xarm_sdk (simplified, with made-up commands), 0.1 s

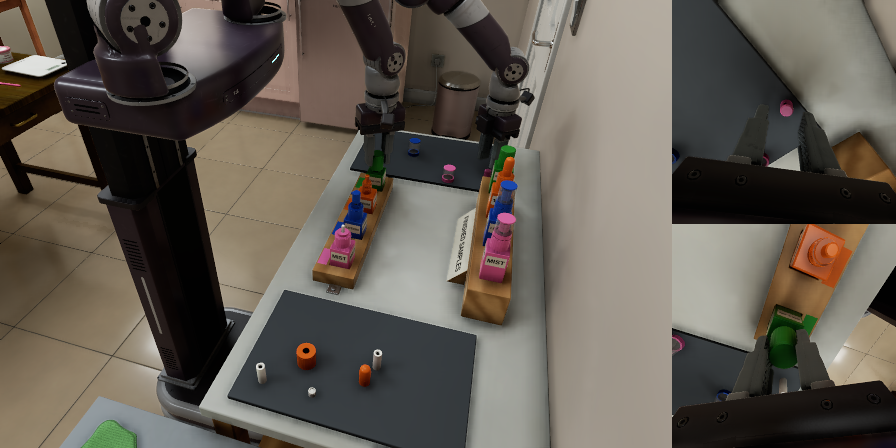R 350 136 93, 0 -1 -100, -86 -51 0, 28. L 594 285 49, 1 0 -100, 64 -77 1, 35. Base. Camera 524 -780 646, -22 75 -62, 96 29 1
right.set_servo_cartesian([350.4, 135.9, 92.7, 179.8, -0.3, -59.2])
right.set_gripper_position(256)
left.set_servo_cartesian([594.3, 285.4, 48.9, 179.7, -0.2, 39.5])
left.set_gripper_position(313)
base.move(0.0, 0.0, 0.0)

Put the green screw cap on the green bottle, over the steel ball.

right.set_servo_cartesian([350.7, 135.7, 88.9, 179.8, -0.3, -87.2])
right.set_gripper_position(178)
left.set_servo_cartesian([594.8, 285.5, 48.7, 179.7, -0.2, 39.5])
base.move(0.1, 0.0, 0.0)
